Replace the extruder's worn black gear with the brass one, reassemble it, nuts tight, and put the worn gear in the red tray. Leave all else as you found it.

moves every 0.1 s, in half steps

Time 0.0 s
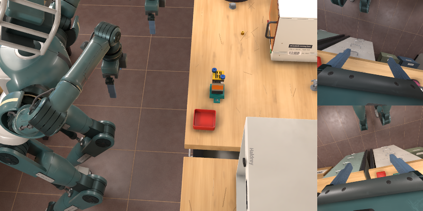C553 R451800502500600500510500599110e413759439 L481819593500600500510500599110e429777646

hold
R500496500 L500496500
R500484500e500484500 L500484500e500484500
R500470500e500468500 L500468500e500468500
R500456500e500458500 L500456500e500458500
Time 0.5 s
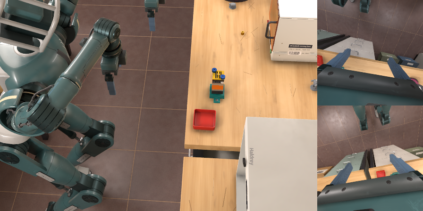C553 R451796502500600500510499599110e413756439 L481815593500600500510500599110e429774645

R500448500e500456502 L500448500e500456498
R500448500e500456502 L500448500e500454498
R500456500e500458500 L500456500e500456500
R500462500e500458500 L500462500e500458500
R500460500e500458500 L500460500e500460500
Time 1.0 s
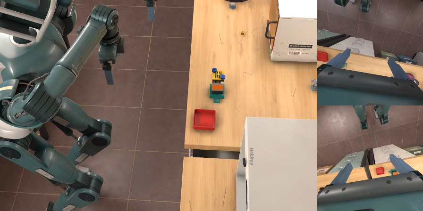C553 R451783502500600500510500599110e413744440 L481801593500600500510500599110e429762645

R500458500e500458500 L500458500e500460500
R500460500e500460500 L500460500e500460500
R500462500e500460500 L500462500e500460500
R500464500e500460498 L500464500e500460500
R500474500e503462496 L500474500e500464502
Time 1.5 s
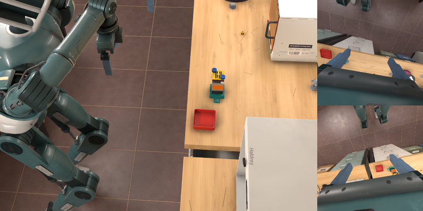C553 R451772502500600500510500599110e413733440 L481791593500600500510500599110e429751645

R500488500 L500488500
hold
hold
hold
hold
hold
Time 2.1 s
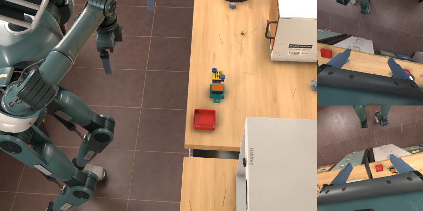C553 R451771502500600500510500599110e413731439 L481790593500600500510500599110e429748646

B508500497
B521501491
B537502485
B549502481
B555502478
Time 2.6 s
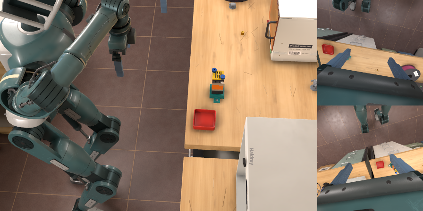C553 R464771498500600500514500599110e423731437 L497790588500600500514500599110e447748642

B555502478
B550501480
B539501485
B524501490
hold
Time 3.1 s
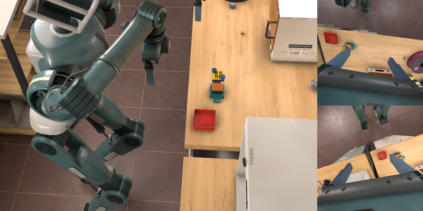C553 R485772490500600501520499598110e440731432 L524790578500600500520500598110e477748635

hold
hold
hold
hold
hold
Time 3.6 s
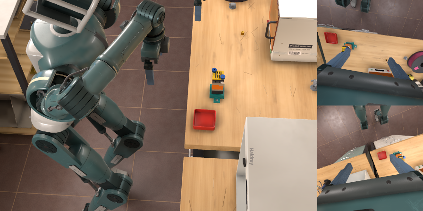C553 R485771490500600500521500598110e440731432 L524790577500600500520500598110e477748635

hold
R493500484 L505516482500468500500
R486500463 L512536462500436500500
R478500441 L514548449500414500500e522484463
R473500427 L516550445500404500500e522480455
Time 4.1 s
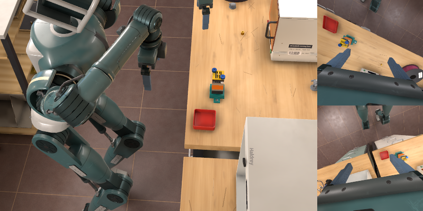C553 R482771483500600501521499598110e436733426 L526796571500600500481500598110e480747630

R471500423 L516552445500398500500e528486451
R471498427 L516554443500396500500e536502453
R478498443 L518554443500396500500
R486500459 L518554443498398498500e536512453
R493500480 L516554443500398498500e534512449
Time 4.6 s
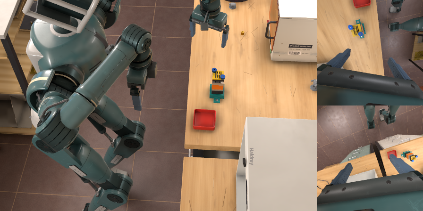C553 R475771466500600501521499598110e426741415 L530811555500600501409500541110e489746617

R496500494 L516552445500398500500
L516546451498410500500e528516455
L514538461498428498500e523518467
L507522478500458500500
L500506492500486500500
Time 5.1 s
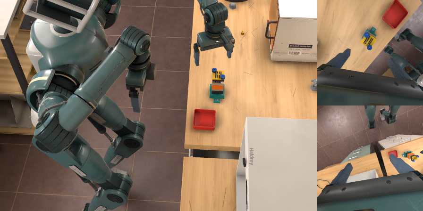C553 R475771465500600500521500598110e426741414 L534822544500600500404500473110e496750606

hold
hold
hold
hold
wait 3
L502512498500500500460
